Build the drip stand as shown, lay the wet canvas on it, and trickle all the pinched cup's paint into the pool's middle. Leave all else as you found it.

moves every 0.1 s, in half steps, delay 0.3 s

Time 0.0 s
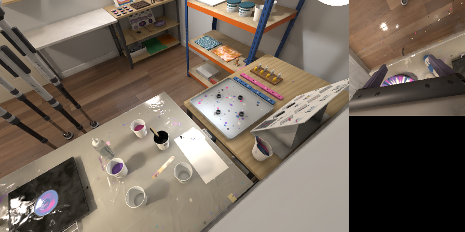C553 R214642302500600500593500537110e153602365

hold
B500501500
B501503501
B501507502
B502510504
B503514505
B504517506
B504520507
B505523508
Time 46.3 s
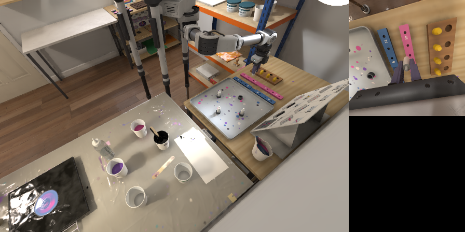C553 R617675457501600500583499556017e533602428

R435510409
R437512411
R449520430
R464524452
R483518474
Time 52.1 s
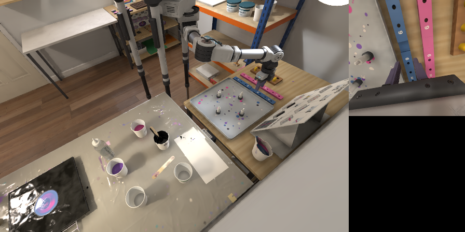C553 R620685431500600500583500556035e531609427

R500524500
hold
R500500500
R500500500500500500465
hold
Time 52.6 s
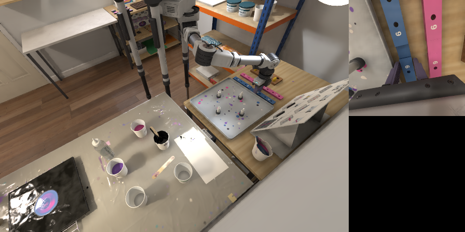C553 R620694432500600500583500556035e532614426

hold
hold
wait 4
R500468500
R498438498
R483432492500504500500
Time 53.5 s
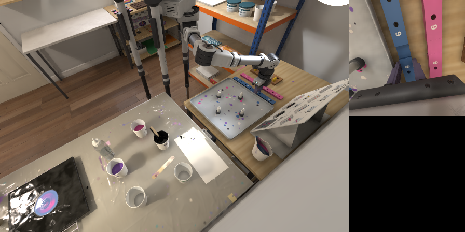C553 R620694432500600500583500556029e532614426

R470446483500512502500
R465464480500524502500
R468476482500534500500
R466484482500538500500
R463486480502538500500
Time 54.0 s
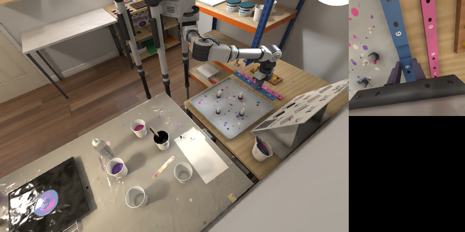C553 R616681430500600500586500551029e528607426

R459488479502538502500
R457488477500538502500
R455488475500538500500
R455488475500538500500
R453490475500538500500
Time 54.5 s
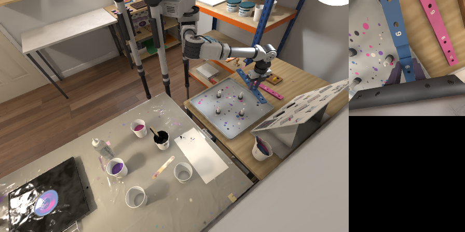C553 R606677425500600501598500518029e518603426

R455490477500538502500
R455488475500538502500
R455488475500536500500
R453488475500536500500
R455488477502538500500
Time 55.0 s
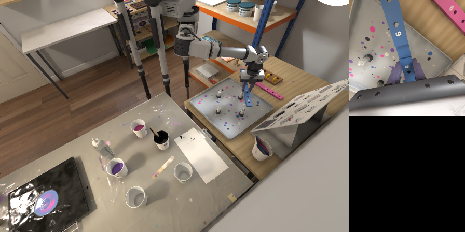C553 R594674418500600500599500483029e506600428

R455488475502538500500
R455490475500538502500
R457490477500538502500
R459492479500538500500
R461494478500538500500
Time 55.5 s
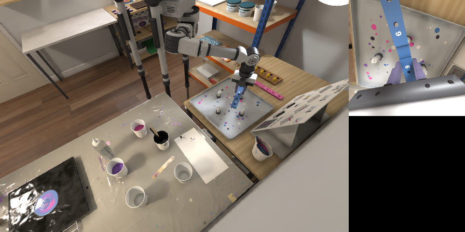C553 R581671412500600501587500450029e495596430

R463496480500536500500
R466500482500532500500
R466506482500528500500
R474526487500516500500
R485544492500506500500
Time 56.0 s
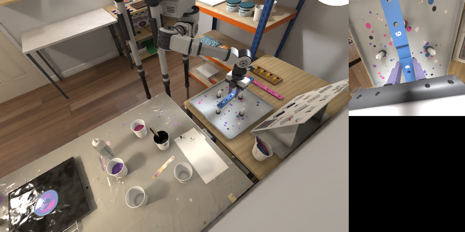C553 R571669407500600501565500424029e487594434

R494536497
hold
R500500500
hold
hold
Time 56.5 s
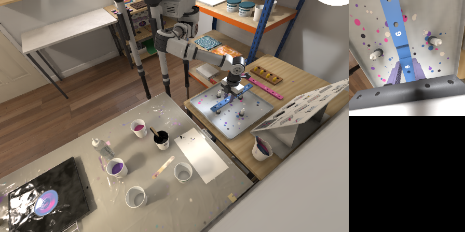C553 R566676404500600501556500417029e483596434

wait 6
R498500500
R496504498500502500500
R494508499
R494510499
R496510500
R500508500
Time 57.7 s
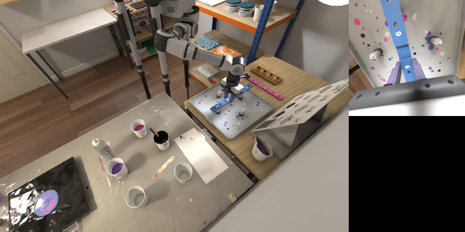C553 R565677404500600501556500417029e483596434

R500508500
R500510500
R500510500
R502510500
R500508500
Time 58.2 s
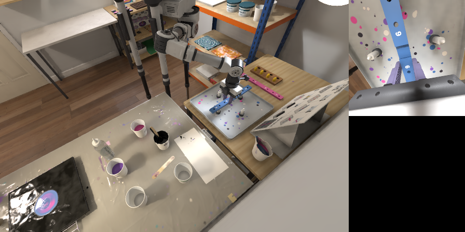C553 R564679404500600501556500417029e483598434

R500504500
hold
hold
R500502500500500500517
hold
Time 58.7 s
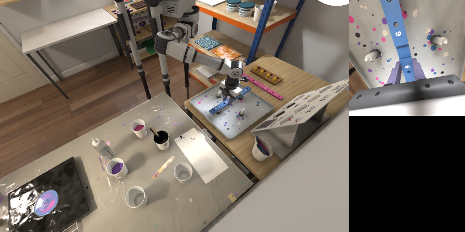C553 R565681404500600500556500417029e483598434

hold
hold
hold
hold
R504486503
R513464508
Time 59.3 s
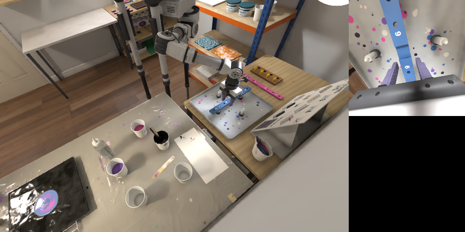C553 R565682404500600500556500417046e483599434

R524458513500494500504
R534472518500480500500
R541490521500468500500
R545496525500462500500
R550498528500462500500
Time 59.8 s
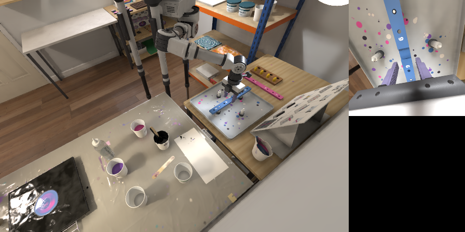C553 R568675406500600500559500419046e485596434

R556500532500462500500
R558502531500462500500
R558502531500462500500
R558502533500462500500
R558502533500460498500
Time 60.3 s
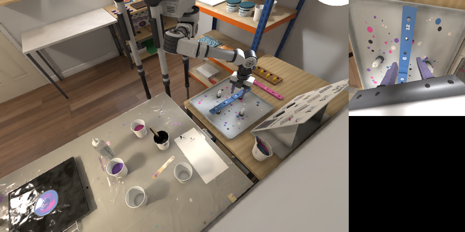C553 R582675413500600500583500444050e494597431

R560502533500460498500
R560502531500462500500
R560502531500462500500
R558500533500462500500
R558500533500462500500
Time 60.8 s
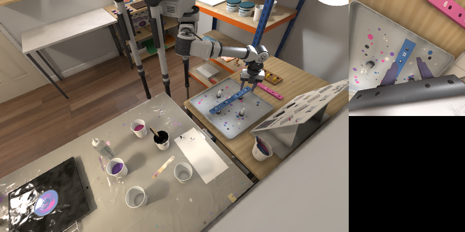C553 R596675420500600500596500473050e508599428

R558502533500462500500
R558502533500462498500
R558502533500462498500
R558502531500462500500
R556502530500462500500
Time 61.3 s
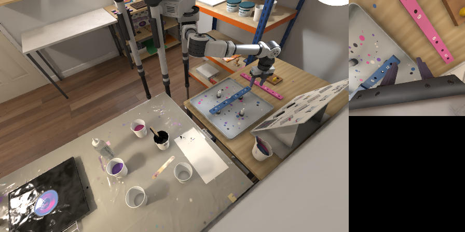C553 R613676430499600500599501512050e523602427

R550502526500462500500
R543502525500460498500
R539508522500468498500
R537518520500482500500
R528520515500492500500
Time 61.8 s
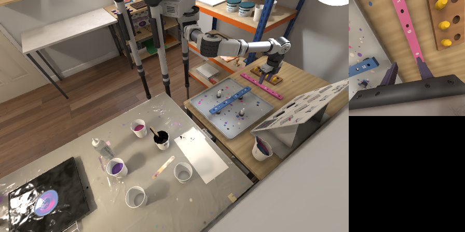C553 R628676437499600500589501545050e538605429

R515510508
hold
hold
hold
hold
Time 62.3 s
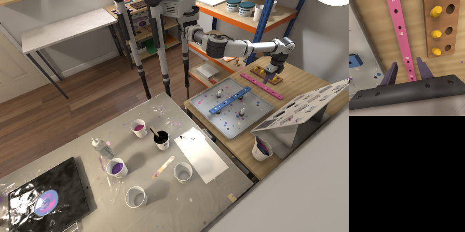C553 R635679441500600500582500557050e546608431

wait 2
R500522500
R500542498500502500500
R500552498
R500548498
R502544500
R500540500
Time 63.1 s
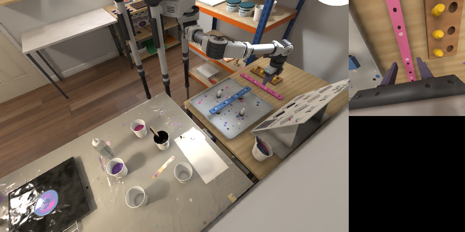C553 R635683441500600500583500556050e546610431

R500526500
hold
hold
R500500500500500500460
R500500500500500500460
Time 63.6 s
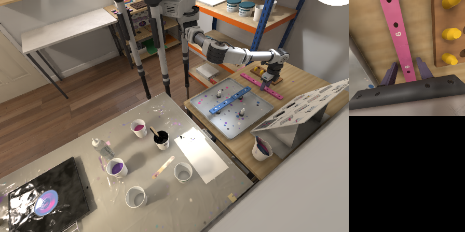C553 R635694441500600500583500556050e548615431

R500500500500500500460
hold
R500500500500500500462
hold
hold
hold
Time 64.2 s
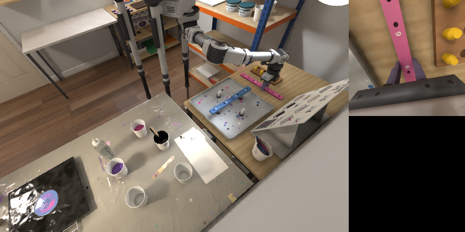C553 R635694441500600500583500556030e548615431

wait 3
R498468500
R494438497
R469424480
R441434459
R421452445
R412468440
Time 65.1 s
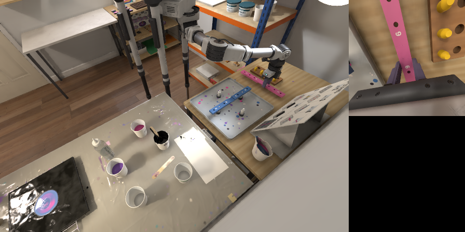C553 R634686440500600500583500556029e546612430

R408476439
R406478437
R406480437
R408480437
R408480437
